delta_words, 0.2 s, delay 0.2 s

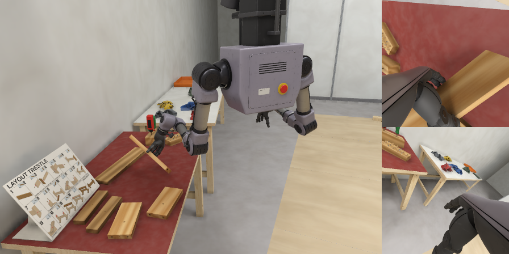R 459 624 1712, 0 100 0, -34 0 94, 96, tips 15 -12 123, 26 105 124, 5 106 125, -16 106 122, -40 102 103. L -270 664 1404, -72 56 -41, -17 -71 -68, 73, tips 16 -3 125, 25 -91 126, 5 -92 125, -15 -92 121, -36 -87 109. Base. Camera 801, -2 34 94, 100 6 0

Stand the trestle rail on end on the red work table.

R right 0 L left 6 up 6 near 20 tipnear 12 cw 10 tipleft 8 close 15t503449489i498528497m500516498r501509500l497500500 B500500500
